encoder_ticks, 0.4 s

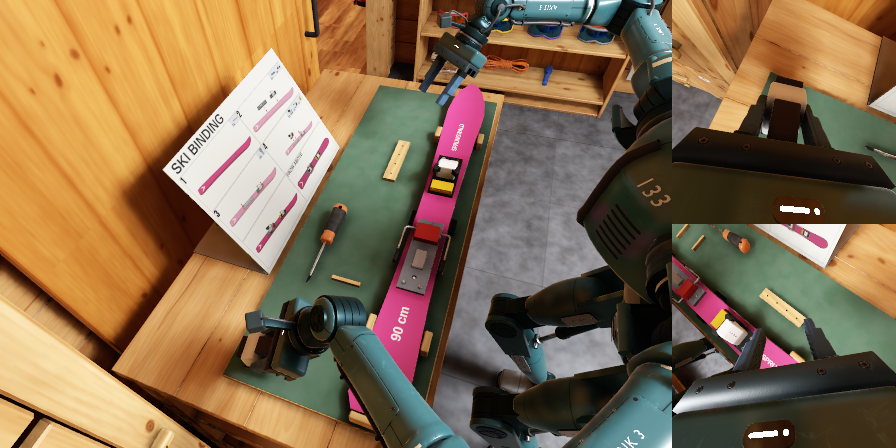R joints 99 83 -92 108 -68 60 -29, 471 -324 168, 41 49 -76, 77 -64 0, 54. L joints 96 59 -107 100 -128 55 68, 596 335 75, 65 12 -75, 18 -98 0, 46. Torso joints 360. Base. Camera 338 536 745, 28 -57 -77, -93 -36 -7
3174,2994,1002,3276,1269,2734,1715,54,3137,2719,826,3187,589,2678,2816,46,360,0,0,2048

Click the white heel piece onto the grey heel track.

3174,2994,1002,3277,1269,2734,1715,54,3179,2765,815,3286,651,2615,2670,36,360,0,0,2048
